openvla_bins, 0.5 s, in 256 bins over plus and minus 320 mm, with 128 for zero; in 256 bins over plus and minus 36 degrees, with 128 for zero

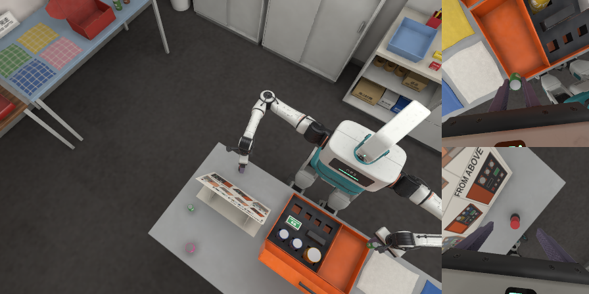R 129 86 1627, 2 40 92, 13 -91 40, 117. L 768 489 1383, 2 41 91, -57 -74 34, 32. Base. Camera 1675, -2 -40 -92

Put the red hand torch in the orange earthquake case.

128 133 140 128 128 128 154 128 128 128 128 128 128 0 128 128 128
